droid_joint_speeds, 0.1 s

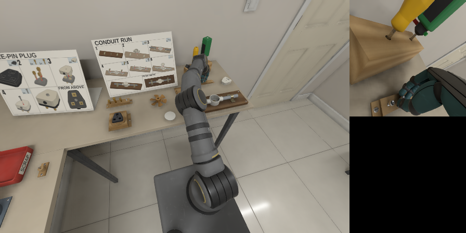R joints -7 60 -48 56 21 45 33, 644 -228 25, 1 -1 -100, 57 -82 2, 5, tips 13 30 104, 20 47 105, 6 47 105. Torso joints 463. Base. Head -16 53. Camera 12 139 577, 58 -16 -80, -27 -96 0

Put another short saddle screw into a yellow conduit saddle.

[0.01, -0.03, -0.01, -0.03, -0.01, 0.04, -0.01, 0.96, 0.000, 0.000, 0.000, 0.000, -0.013, 0.000, 0.000, 0.000, 0.000, 0.000, 0.000, 0.000, 0.00, 0.00, 0.00]
